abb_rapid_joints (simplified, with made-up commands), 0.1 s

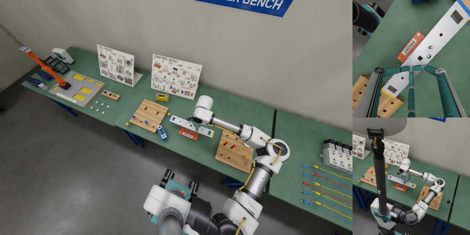R joints 100 21 -87 110 95 -93 80, 521 45 112, 0 0 -100, 98 18 0, 10, tips 0 -12 198, 10 5 199, -9 6 199. Torso joints 286. Base. Camera 114 22 972, 43 19 -88, 41 -91 0
MoveAbsJ [99.9,20.6,-87.5,110.4,95.2,-92.5,79.9], v10, fine, tool0;
g_MoveTo 9.8;
Set_thumb [0.0,-11.8,198.4];
Set_index [10.1,5.4,199.4];
Set_middle [-9.0,5.8,199.3];
Set_torso [286.2];
Set_base [0.0,0.0,0.0];

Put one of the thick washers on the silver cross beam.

MoveAbsJ [99.9,20.6,-87.5,110.3,95.2,-92.6,79.8], v10, fine, tool0;
g_MoveTo 5.4;
Set_thumb [0.0,0.8,193.5];
Set_index [-8.4,-4.6,191.0];
Set_middle [8.5,-5.2,190.8];
